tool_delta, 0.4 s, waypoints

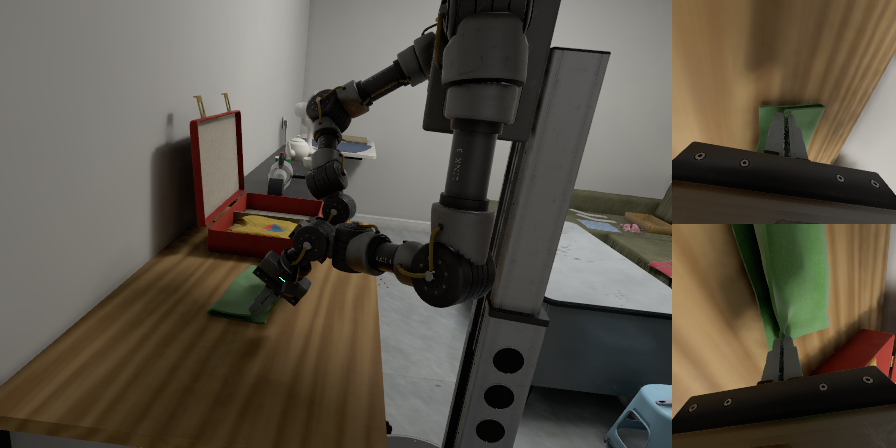R -71 484 1089, -53 84 9, -83 -54 14, 2. L -121 486 864, -54 84 10, -83 -54 14, 4. Base. Camera 520, 3 31 95, 99 -10 0

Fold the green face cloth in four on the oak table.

R500499502500500500498 L500500500500500500499 B500500500
